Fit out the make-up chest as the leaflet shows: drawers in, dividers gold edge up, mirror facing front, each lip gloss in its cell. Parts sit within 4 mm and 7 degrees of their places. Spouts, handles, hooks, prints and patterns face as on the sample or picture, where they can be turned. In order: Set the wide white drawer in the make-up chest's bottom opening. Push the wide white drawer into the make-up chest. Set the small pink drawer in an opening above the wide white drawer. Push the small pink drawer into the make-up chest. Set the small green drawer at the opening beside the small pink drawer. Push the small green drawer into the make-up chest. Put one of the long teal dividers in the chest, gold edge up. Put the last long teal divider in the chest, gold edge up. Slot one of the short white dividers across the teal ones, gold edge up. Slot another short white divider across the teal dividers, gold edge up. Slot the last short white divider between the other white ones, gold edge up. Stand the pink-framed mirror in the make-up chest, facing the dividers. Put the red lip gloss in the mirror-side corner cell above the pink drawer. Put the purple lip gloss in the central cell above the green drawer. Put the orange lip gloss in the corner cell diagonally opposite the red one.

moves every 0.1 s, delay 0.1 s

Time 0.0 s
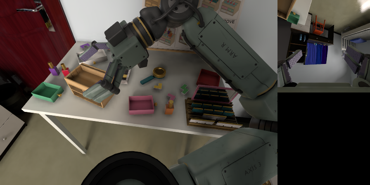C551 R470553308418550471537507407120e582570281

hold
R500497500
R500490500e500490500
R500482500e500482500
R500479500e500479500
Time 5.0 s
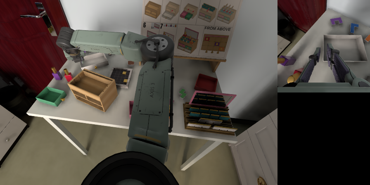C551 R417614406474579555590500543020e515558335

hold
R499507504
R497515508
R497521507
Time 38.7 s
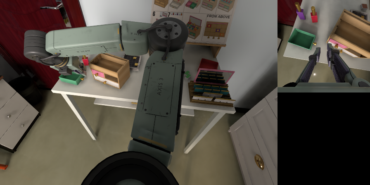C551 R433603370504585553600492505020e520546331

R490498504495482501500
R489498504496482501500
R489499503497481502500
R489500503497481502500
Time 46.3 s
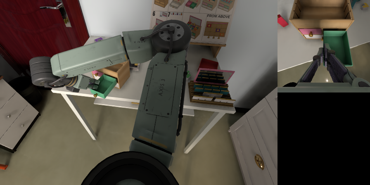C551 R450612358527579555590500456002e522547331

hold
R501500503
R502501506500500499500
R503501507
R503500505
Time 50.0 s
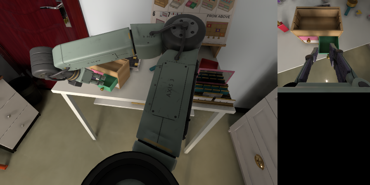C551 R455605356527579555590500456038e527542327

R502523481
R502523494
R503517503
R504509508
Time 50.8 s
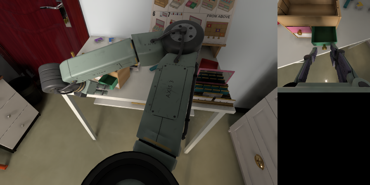C551 R458614353528579555590499455040e529546328

R510500521
R509500519
R508500517
R506500513
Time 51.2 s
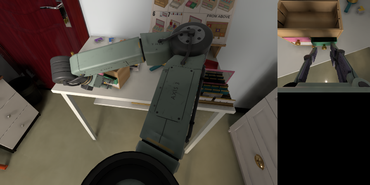C551 R462614362528579555589499455040e533546326

R504500508
R502500503
R501500501
hold
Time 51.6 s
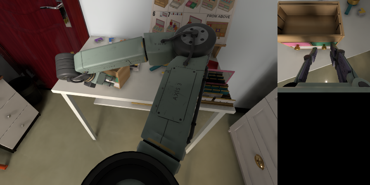C551 R464614365528579555590499455040e535547326

hold
R497494494
R495487487500499500500
R498476483498497499500
R507466483496495498472
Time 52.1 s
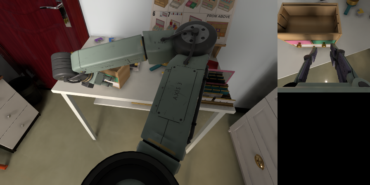C551 R463611362527579555590500456040e535545325

R521461489494492496500
R533463496492489495500
R542470500490486494500
R545479500489485493500
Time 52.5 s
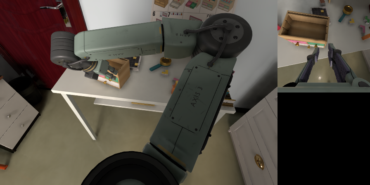C551 R472596358525582551595491469023e544538317

R545490500489484493500
R545497500490484494500e539514469
R546503500490484495500
R545505500490484495500
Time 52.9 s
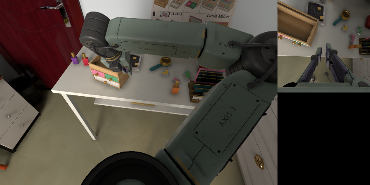C551 R491592358521587544598480493012e562541303

R544506500491484495500
R544506500491483495500
R544506500491483495500
R544506500491483496500
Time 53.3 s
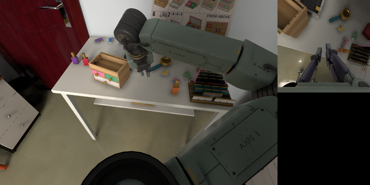C551 R510594358517592536595474520012e574548290

R544506499491483496500
R546506499491482497500
R545506500492482497500
R545506500492482497500
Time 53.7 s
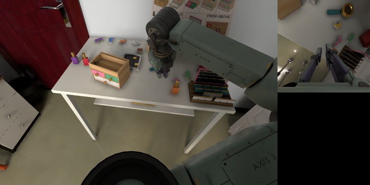C551 R526597358514595529587474542012e581554278

R545506499492482497500
R545506499492482498500e507514484
R545506500492482499500
R545506501492482499500
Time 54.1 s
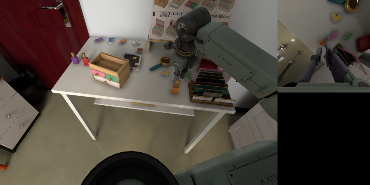C551 R547599357509597520570479568012e585559270

R544507500493482499500
R545509499493481499500
R545512499493481500500
R544513500494482500500
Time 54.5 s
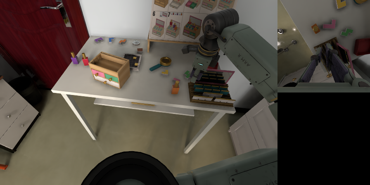C551 R565602357506599512550487586012e586562266

R543514500494482501500
R542513500494482501500
R535511500495485501500
R529509500496488500500
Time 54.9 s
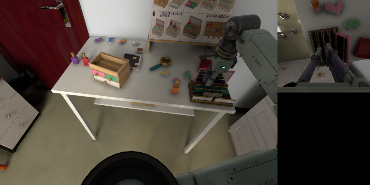C551 R583608357501600503527496596012e586565266

R521506500498491500500
R515504500498493500500
R508502500
hold
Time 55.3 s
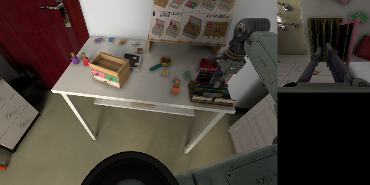C551 R591611357500600500515500599012e586566268

hold
hold
R499508500
R499517500
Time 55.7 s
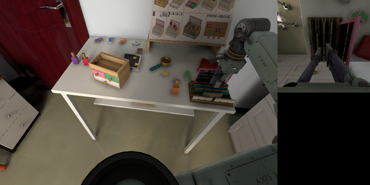C551 R591611357500600500515500599012e586566269

R499522500
R499521501
R499518500
R500513500
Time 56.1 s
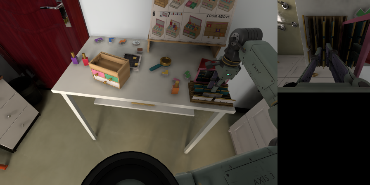C551 R591618357500600500515500599012e586570268

R500507500
R500502500
hold
R500500500500500500488
hold
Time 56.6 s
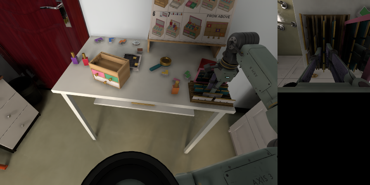C551 R591622357500600500515500599012e587571268

hold
hold
hold
hold
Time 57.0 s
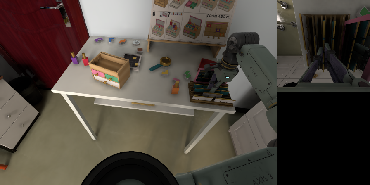C551 R591622357500600500515500599003e587571268

R500491500
R500482500
R498473501
R494469502
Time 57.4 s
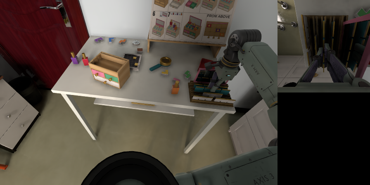C551 R591618357500600500515500599002e586569268

R482464505500501500500e496474504
R469464508500502500500e494471507
R459466511500503500500e492472511
R455472512500503501500e489468515
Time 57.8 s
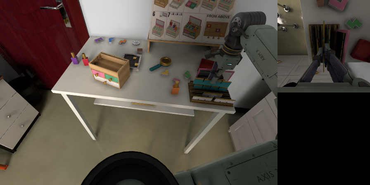C551 R586607359501600500516500599002e585560270

R452481513500504501500e489473515
R448487514500504501500
R446491514500504500500
R447492514500504500500
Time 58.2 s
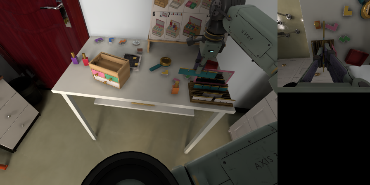C551 R564596365500600500521500598002e581550277

R448492514500504500500
R447493514500503501500
R446493514500503501500
R446493514500504500500
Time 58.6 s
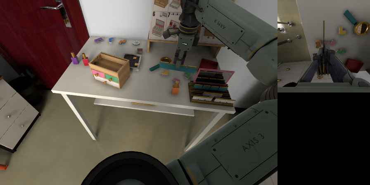C551 R542592370501600500527500596002e575546287

R446492514500504500500e479497530
R448493514500504500500e478499529
R448494514500504501500
R446495514500504500500
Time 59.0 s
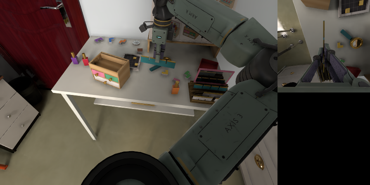C551 R520589376501600500532500595002e566544300

R447497514501504500500
R447499514501503500500
R447499514500503501500
R446500514500504501500
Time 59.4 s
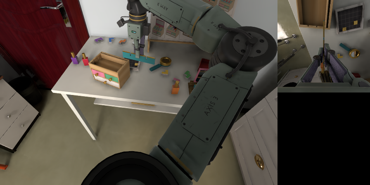C551 R498588382501600500537500593002e553542312

R449502513501504500500
R451503513501503500500
R459506511501503500500
R467510509
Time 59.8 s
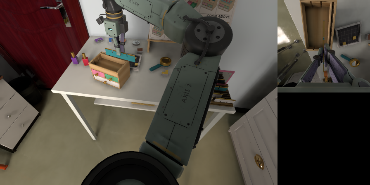C551 R477588388501600499542500591002e537542323

R477510506501502500500
R484507504
R492503502
hold
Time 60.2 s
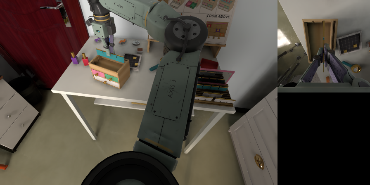C551 R466592390501600500544500590002e528543327

hold
hold
hold
R500504500
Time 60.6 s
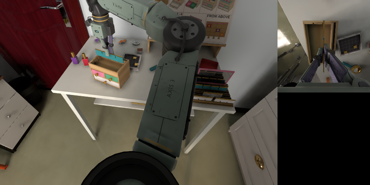C551 R465592391501600500544499590002e528544328

R500507499499499500500
R500507499
R500505500
R500504500
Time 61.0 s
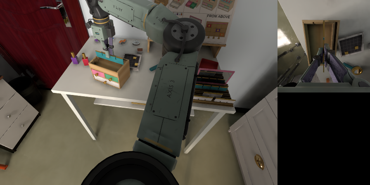C551 R465595390501600499544500590002e528545328

R500504500
R500503500
hold
hold
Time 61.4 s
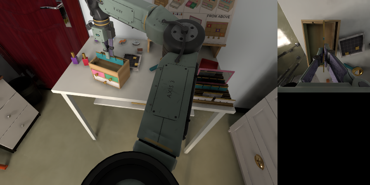C551 R465596390501600499544500590002e528545328

hold
R500506500
R500513500
R500515500
R500511500
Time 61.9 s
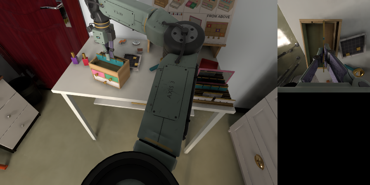C551 R465599390501600499544500590002e529546328

R500506500
hold
hold
R500500500500500500510
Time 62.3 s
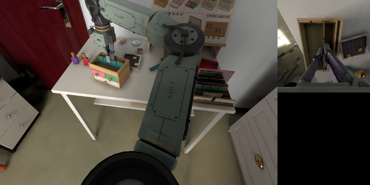C551 R465601391501600500544500590002e530548329

R500500500500500500503
hold
hold
hold
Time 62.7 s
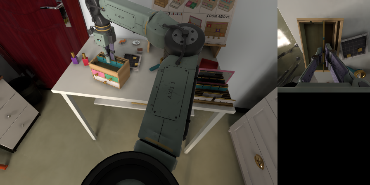C551 R465601391500600500544500590009e530548328

hold
R502490500
R505480499500499500504
R515475497
